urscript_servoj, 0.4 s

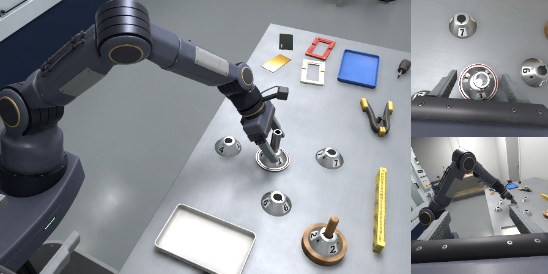R joints -1 15 -7 109 65 87 66, 386 -63 332, -10 99 -7, 98 9 -16, 110. L joints -3 47 -59 88 75 36 100, 564 500 57, 55 10 -83, 18 -98 0, 83. Torso joints 511. Camera 727 -214 798, -33 62 -71, 88 47 1
servoj([-0.0164, 0.2564, -0.1254, 1.8937, 1.1353, 1.5259, 1.1463]) # right
rq_move(0) # right
servoj([-0.0556, 0.8180, -1.0370, 1.5325, 1.3152, 0.6312, 1.7406]) # left
rq_move(64) # left
set_torso([0.511])

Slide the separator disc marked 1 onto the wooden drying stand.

servoj([-0.0058, 0.8627, -0.9855, 1.5372, 1.4118, 0.5998, 1.6442]) # left
